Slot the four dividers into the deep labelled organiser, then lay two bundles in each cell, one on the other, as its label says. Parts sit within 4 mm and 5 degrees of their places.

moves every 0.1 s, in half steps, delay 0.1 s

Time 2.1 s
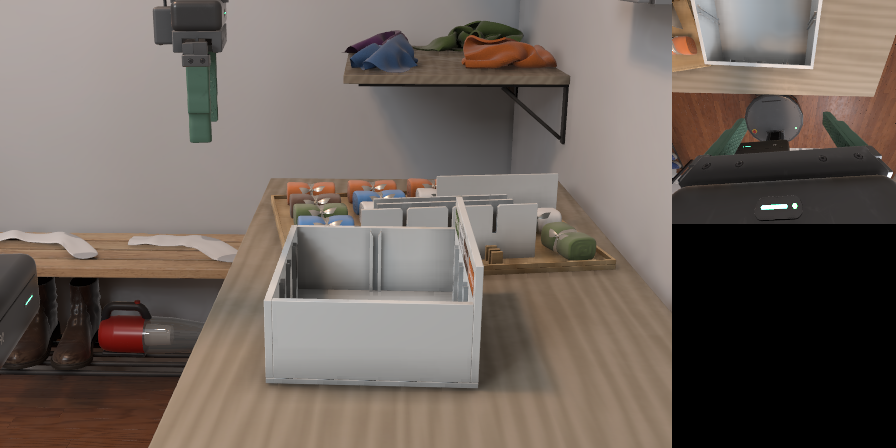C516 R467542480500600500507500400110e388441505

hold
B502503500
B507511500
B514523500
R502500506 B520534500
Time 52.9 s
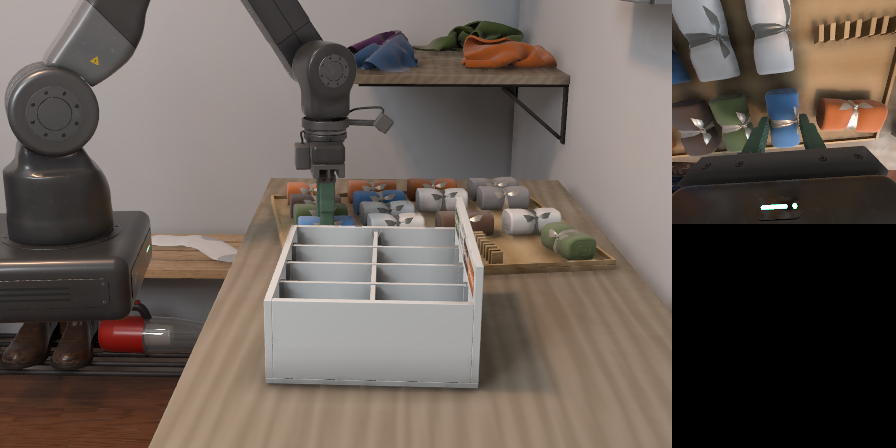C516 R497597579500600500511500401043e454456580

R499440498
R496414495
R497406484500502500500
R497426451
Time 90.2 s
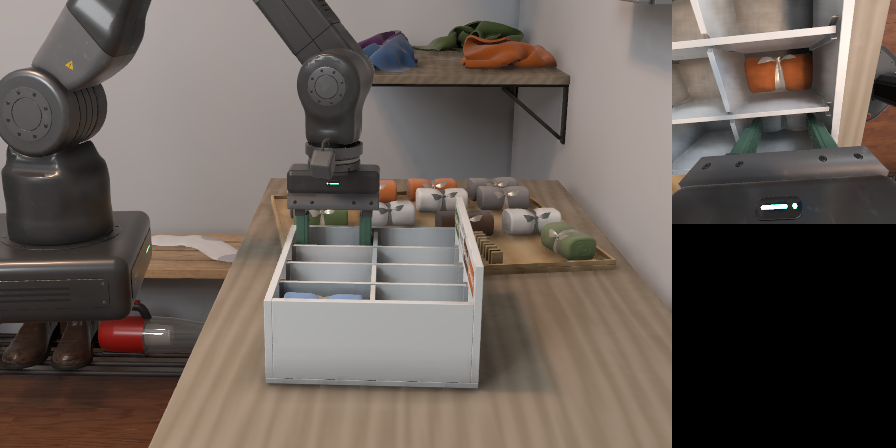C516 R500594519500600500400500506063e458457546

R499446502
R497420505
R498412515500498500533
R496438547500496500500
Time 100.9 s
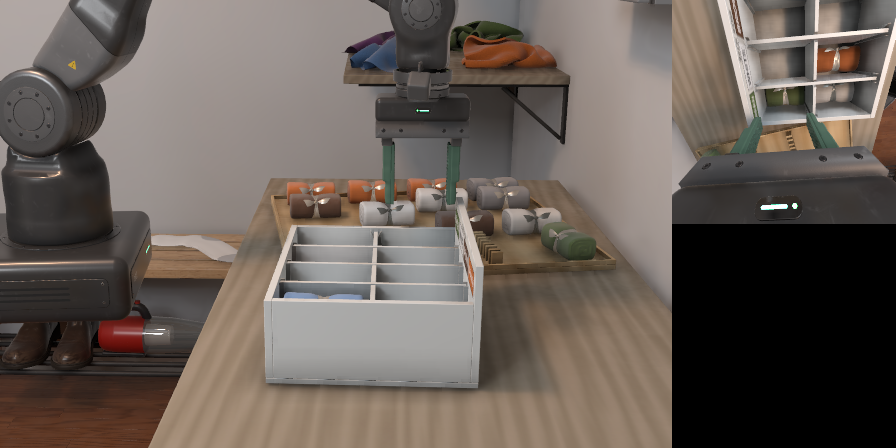C516 R528570524500600500400500504085e458456551

R530502591500492500500
R532520593500492500500
R532528591500492500500
R532532591500492500500
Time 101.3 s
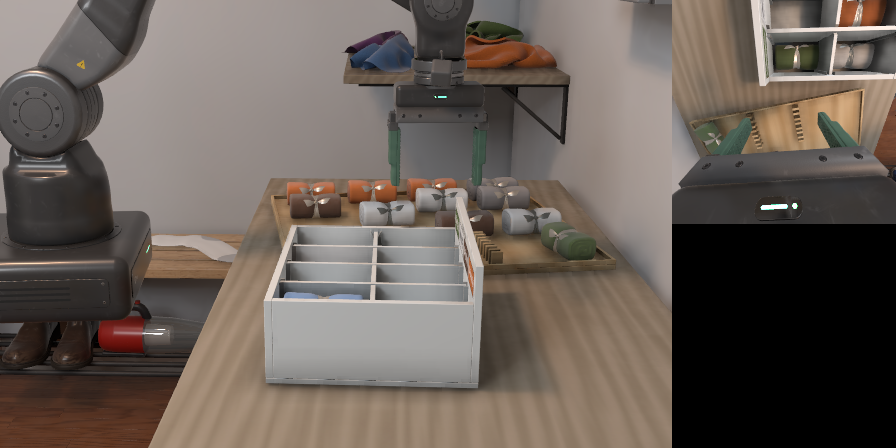C516 R535573544500600500400500497096e462459560

R532532591502492499500
R532532591502492499500
R529532589500492500500
R531532589499492498500
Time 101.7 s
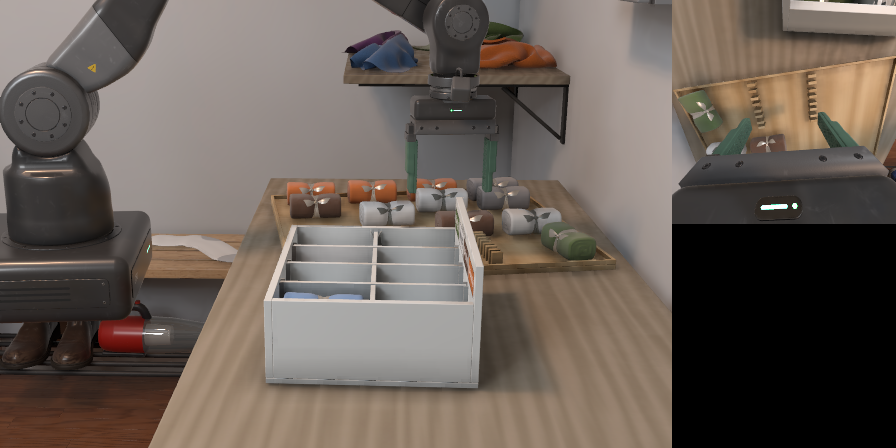C516 R542580564500600499400499491096e470465570

R531532589501492498500
R527530582502492499500
R523524568502494499500
R516516547502496499500
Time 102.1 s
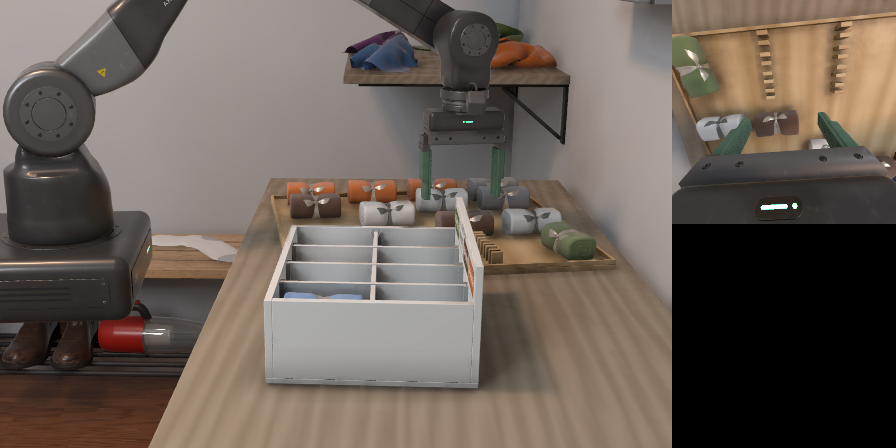C516 R549587582500600500401500486096e475471579

R509510531
R505504515
hold
R498498501
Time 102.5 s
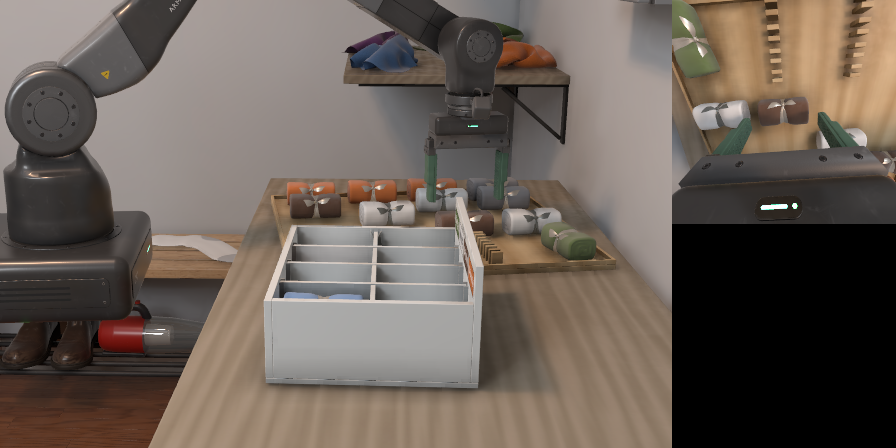C516 R550589586500600500401500485096e477473582

hold
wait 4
R499498496
hold
hold
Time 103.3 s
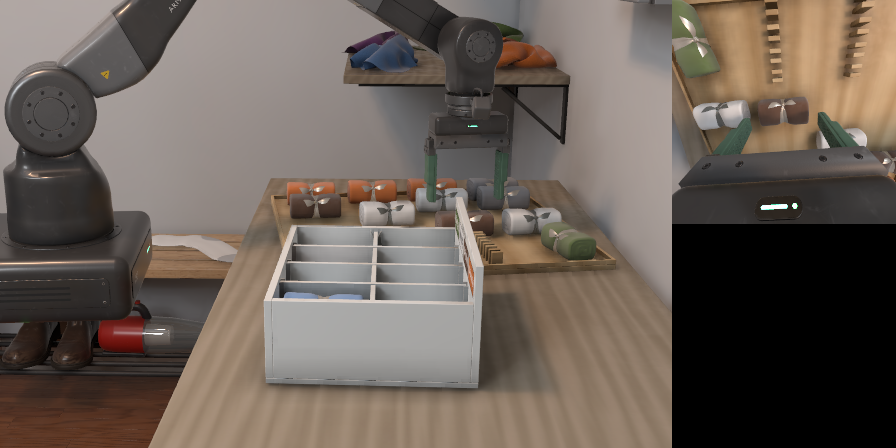C516 R550589586500600500401500485096e477473581

hold
R500518500500498500500
R500536500
R499538498
R498526499500500500460
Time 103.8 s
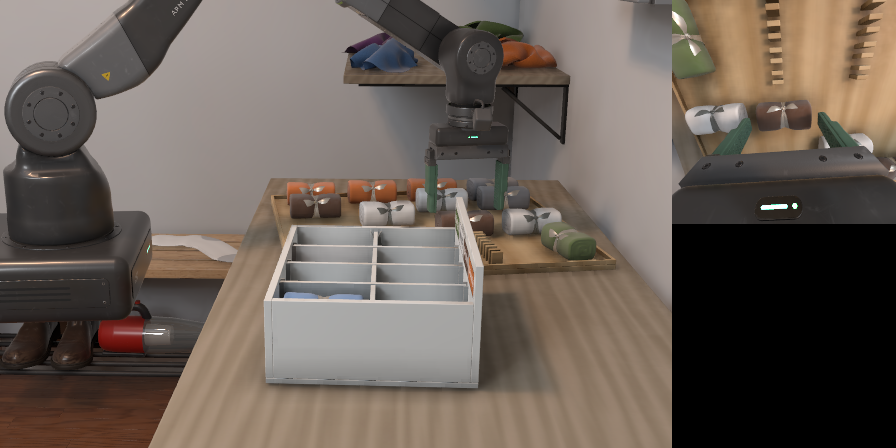C516 R551595586500600500401500484096e479476582

R498514499500500500460
R498506501499500498460
R498500499499500498460
R498500499500500500490
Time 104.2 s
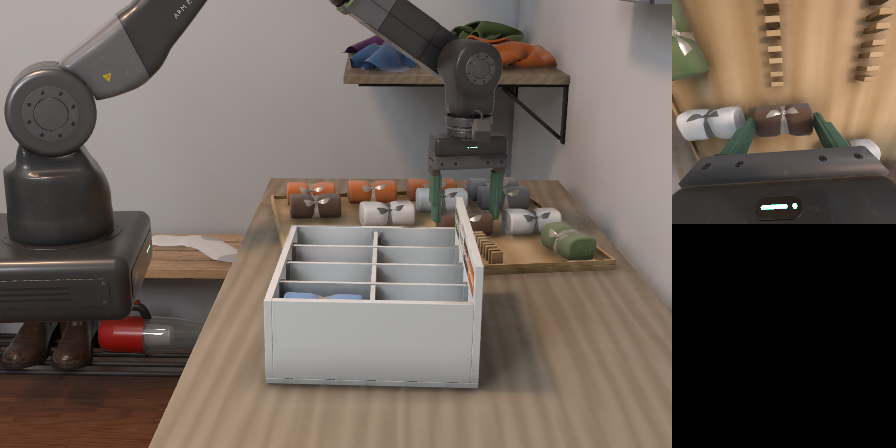C516 R550597586501600500401500484077e480477583

R498500499500500500490
R498500501500500500490
R498500501500500500490
R500500500500500500490
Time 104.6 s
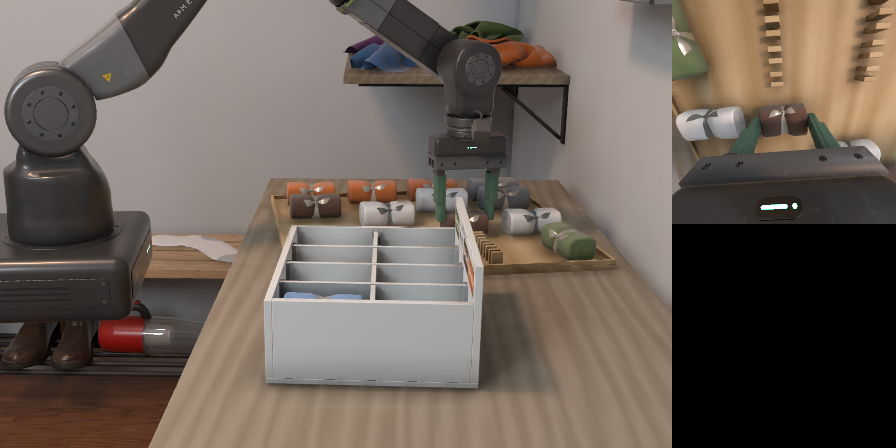C516 R550597586500600500401500484065e480477583

R499500498500500500490
R499500498500500500490
R498500499500500500490
R498498499500500500490
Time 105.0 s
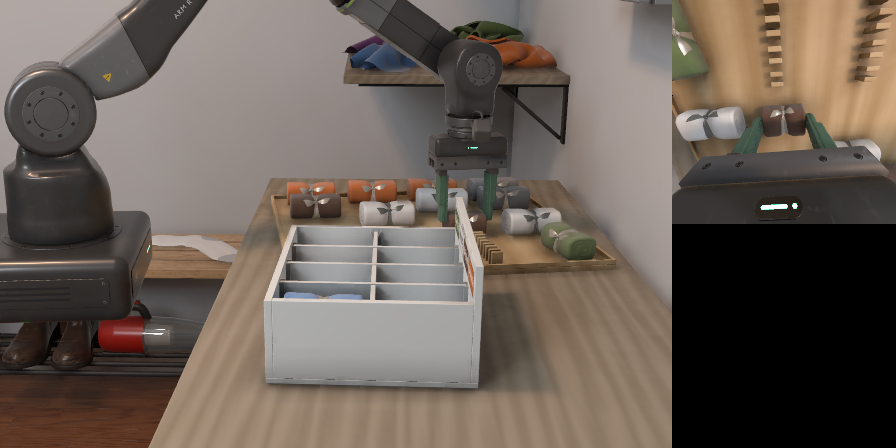C516 R550597586500600500401500484059e480477583

R498500499500500500490
R498484501500500500490
R498458501500500500490
R499430498
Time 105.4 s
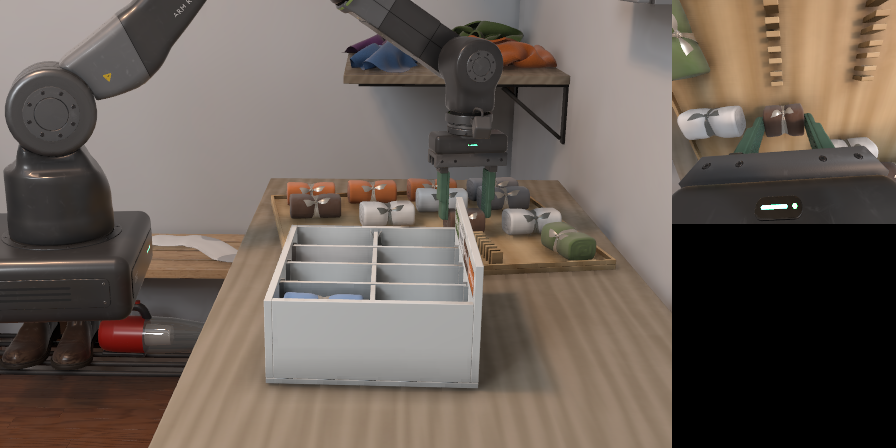C516 R550593586500600500401500484056e479475582

R498408494
R492408473500502500500
R483426443500504500490
R476450415500506500500
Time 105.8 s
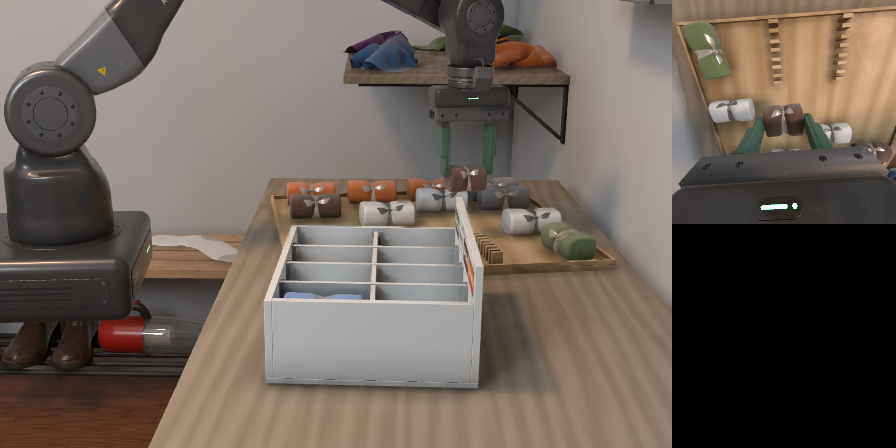C516 R549575580500600500401500485055e470466577

R473466404500506500500
R472474400500506500500
R472474400500506500500
R472474400498506501500
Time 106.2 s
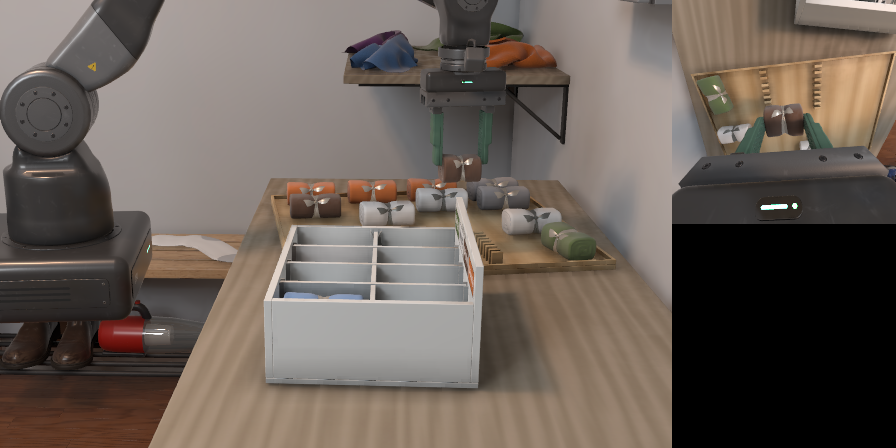C516 R543568558500600501400501490054e464460566

R470476401498506501500
R470478401500506500500
R470480401500506500500
R472486400498506501500
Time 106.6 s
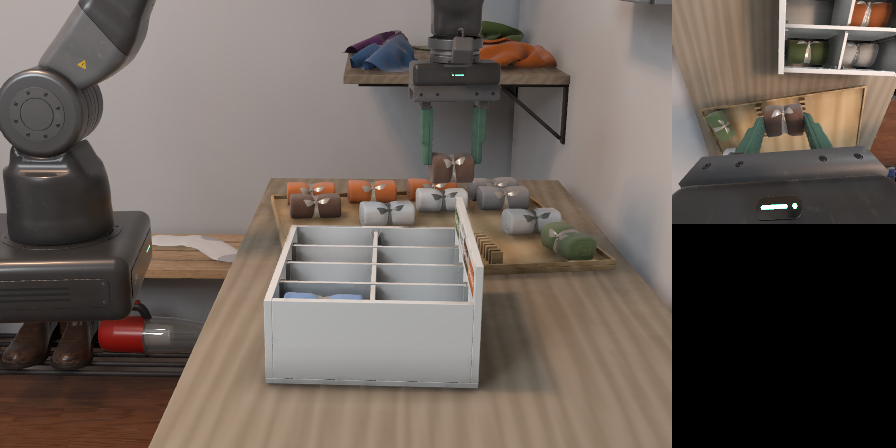C516 R537563536500600501400500495054e460457557

R471492398498506501500
R471498398500506500500
R471500398500508500500
R471500398498508501500
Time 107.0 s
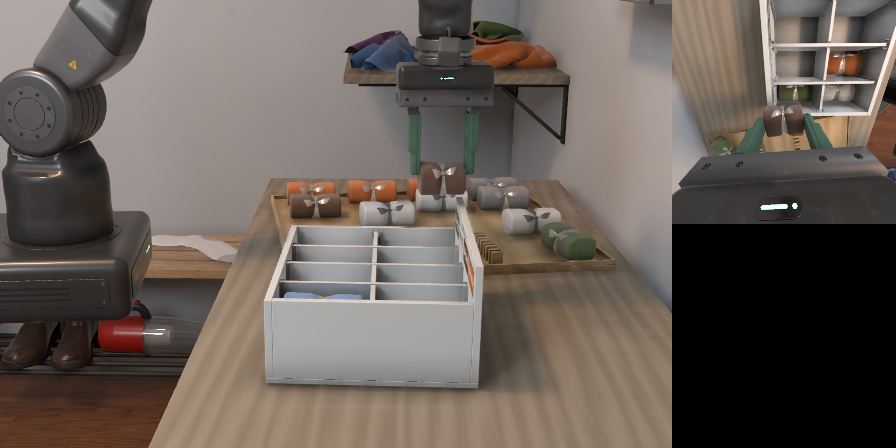C516 R531563513500600501400500500054e458457547

R470500401498506501500
R471500404498506501500
R475500411498506501500
R479500431500504500500
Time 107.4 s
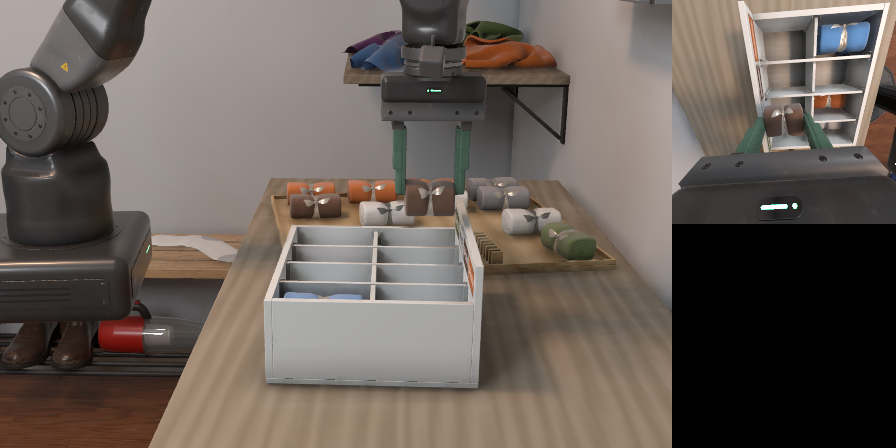C516 R525563492500600500400500505054e458459537

R484498455
R491498476
R495498491498502499500
hold
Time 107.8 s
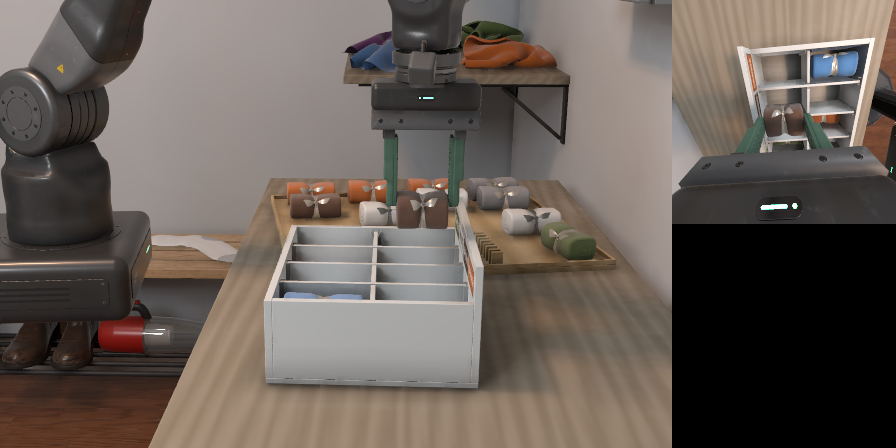C516 R524564484500600500400500506054e458460533

R499496502
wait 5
R497498503
hold
hold
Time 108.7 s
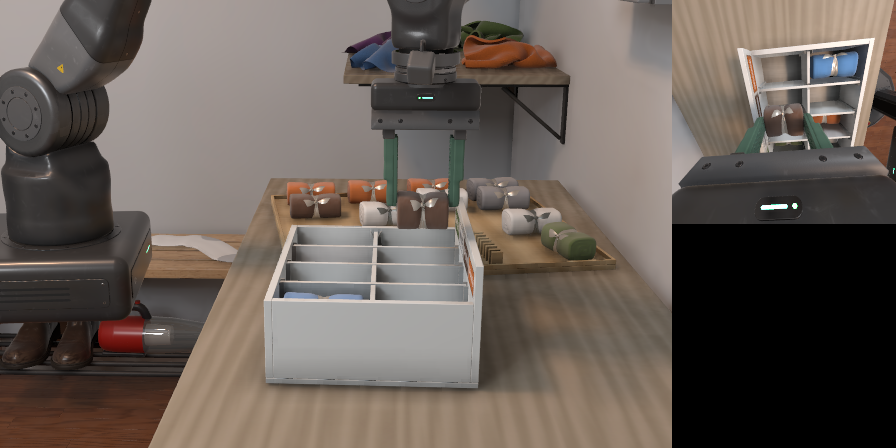C516 R524563485500600500400500506054e458460534

hold
R497520503
R497546503
R499564502
R498568501
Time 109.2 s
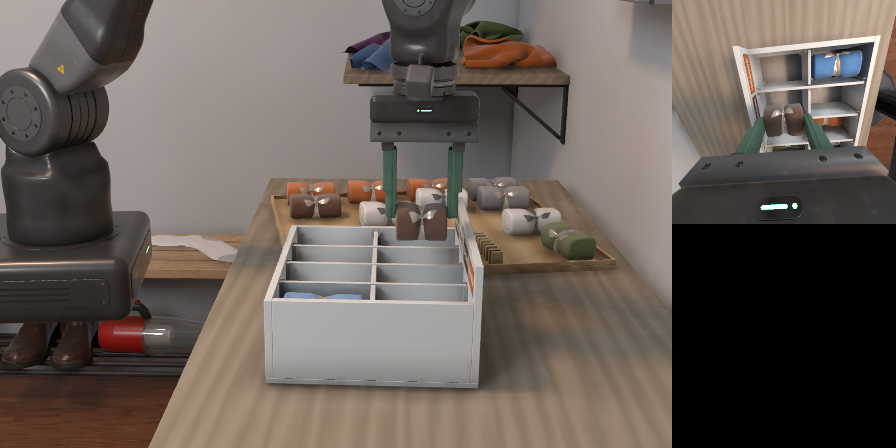C516 R523570485500600500400500506054e462463532

R498562501
R499552502
R499548502
R496546501
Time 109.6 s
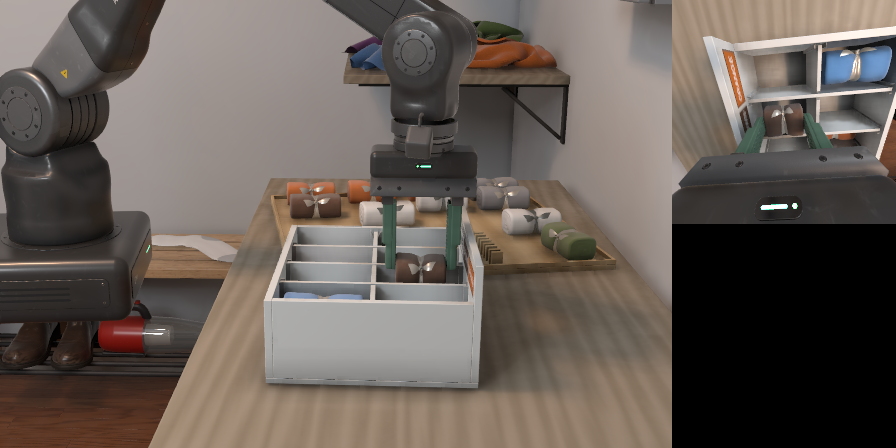C516 R524584485500600500400500506054e467468529

R496538501
R499526502500500500510
R499514502500500500509
hold
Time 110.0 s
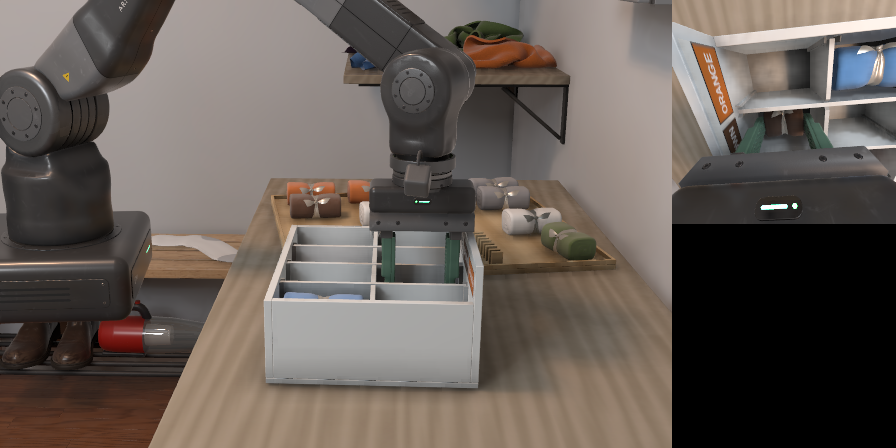C516 R523592485500600500400500506054e470471528

R498498501
hold
hold
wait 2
R499472502
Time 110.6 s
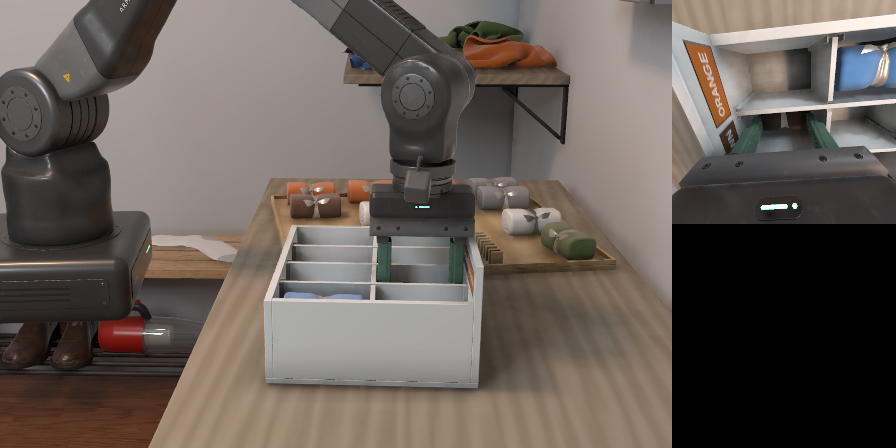C516 R523592485500600500400500506063e470471528

R499442502
R499416502
R502406508500498500491
R520420532500496500500
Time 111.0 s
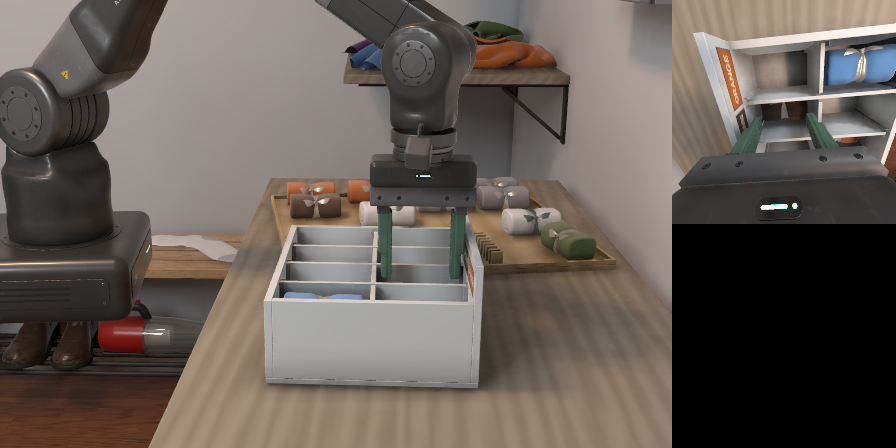C516 R524578485500600500400500506063e463464532

R542444556500494500500
R556472573501492502500
R560490580500490500500
R562498581500490500500
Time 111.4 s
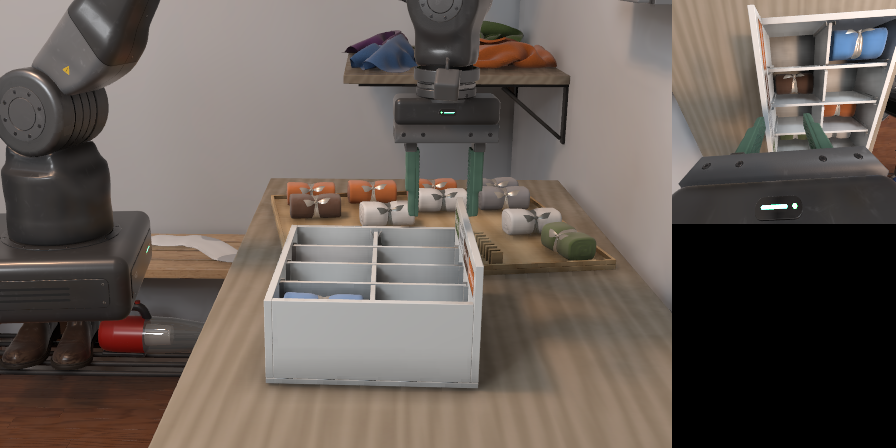C516 R534568498500600500400500501054e465463540

R563500583500490500500
R563500583502490499500
R563500583501490498500
R562504581499490498500
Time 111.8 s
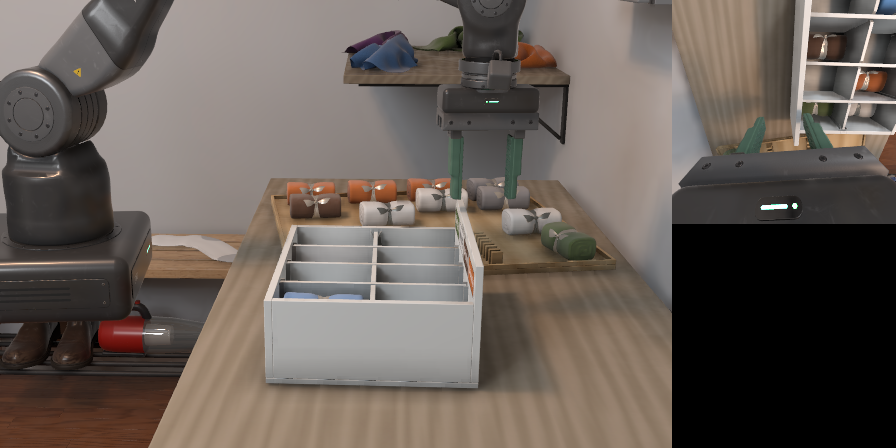C516 R548569516500600500400500493054e473467548

R561514582500490500500
R561526578502490499500
R559534576502492499500
R559538576499492498500
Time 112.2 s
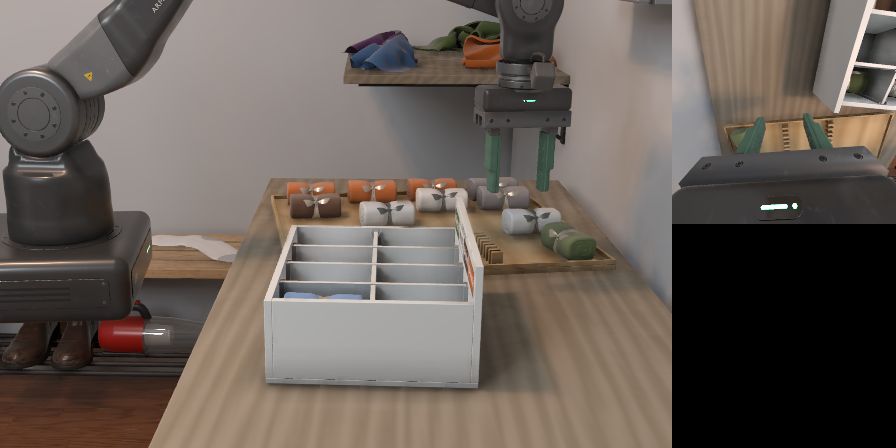C516 R562573533499600500401499485054e482476556

R559538576499490498500
R556538575502490499500
R556538573502492499500
R552536568499492498500
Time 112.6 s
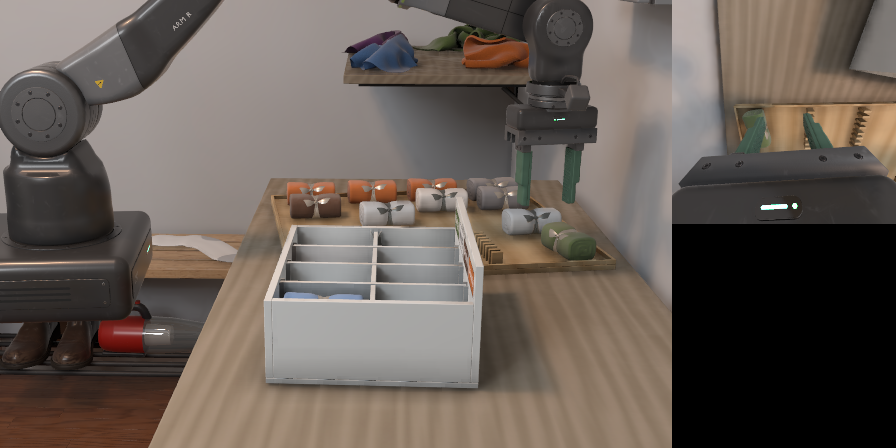C516 R575582550499600500402499479054e492488564

R546532561499492498500
R532522544
R518512526502498499500
R508504512
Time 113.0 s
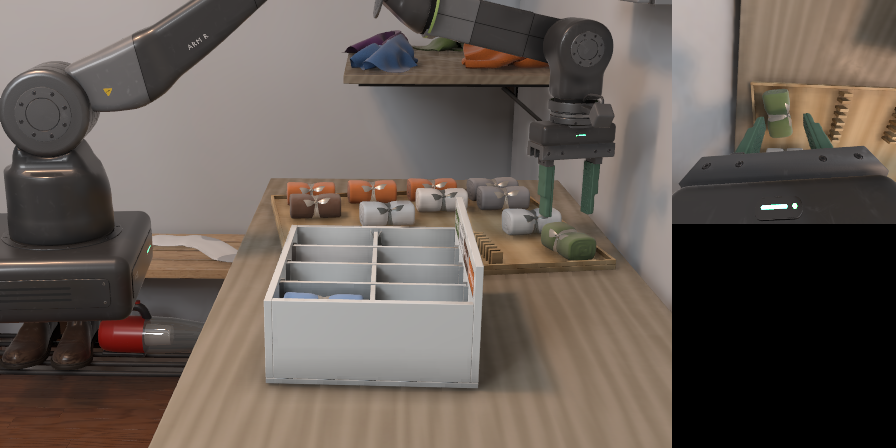C516 R584588562500600500403500475054e497498570

R503500503499498498500
R500498500
R498498501500500500500
hold
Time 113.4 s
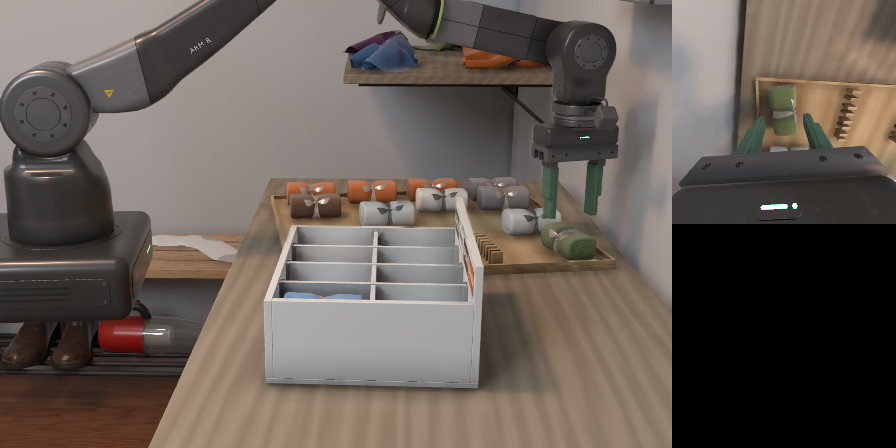C516 R585589563500600500404500473054e497498570

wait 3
R498498499
R499500496
hold
hold
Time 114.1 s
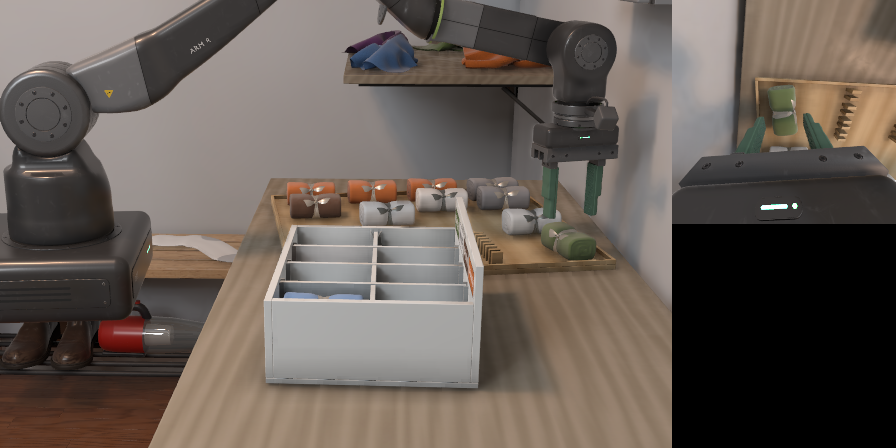C516 R585589563500600500404500474054e498498570

hold
R498518501500498500500
R498538501500496500500
R498540501
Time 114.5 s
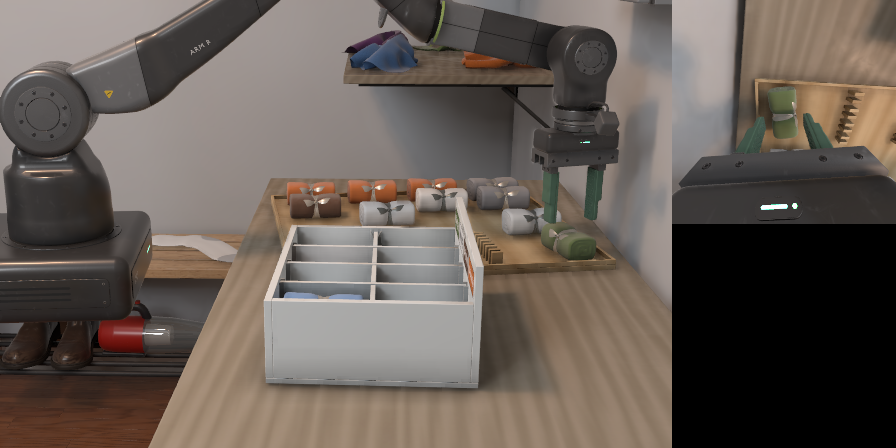C516 R585593563500600500404500472054e499501570

R498528499500500500461
R498516499
hold
hold
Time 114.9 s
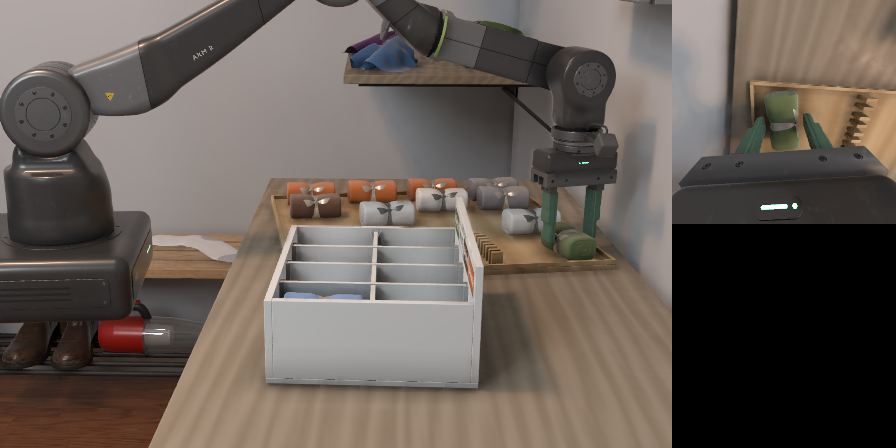C516 R585598562499600500404499472044e500503570

R498498501
hold
hold
hold
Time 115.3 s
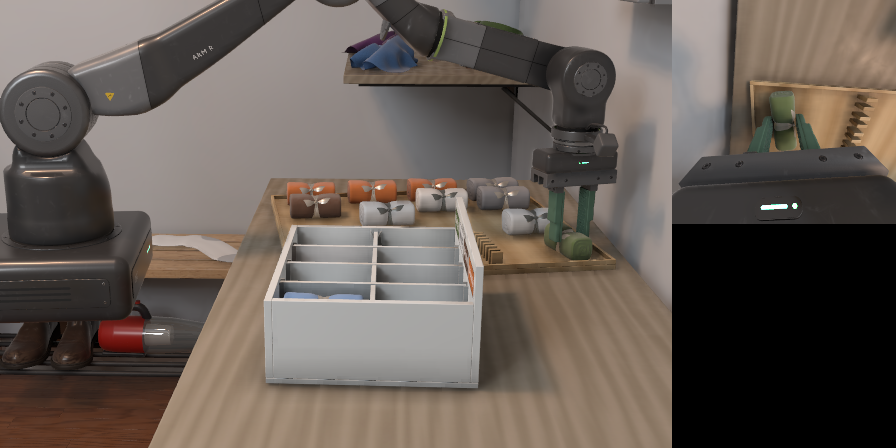C516 R585597563500600500404500472031e500503570

hold
hold
hold
R498472501
R498442501501498498500
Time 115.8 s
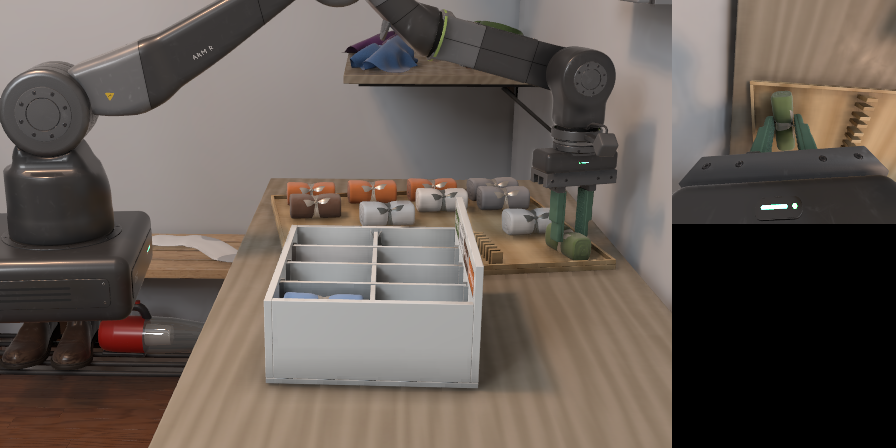C516 R585596563499600500404499472028e499502570

R496420499500498487500
R491416497499498482500
R474422485497488484500
R462436472497478490500
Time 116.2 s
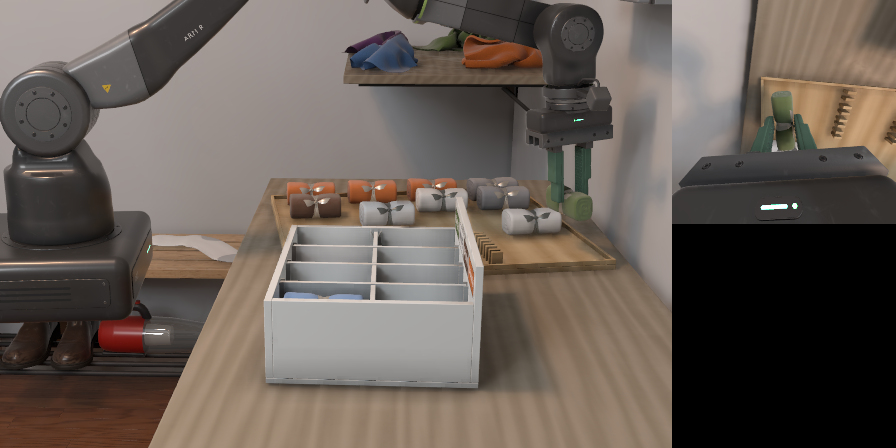C516 R582579561510599499406509468028e490486569

R453458464499474502500
R451474463498472515500
R448482459500470519500
R445482458498468515500
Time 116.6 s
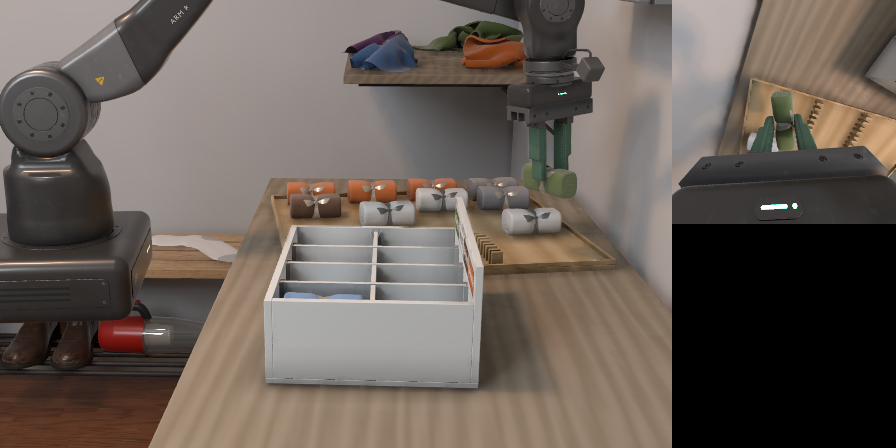C516 R572572553503600500415503448028e484478564

R439480456498466507500
R435478453501464502500
R435478453500462500500
R435480453498462501500
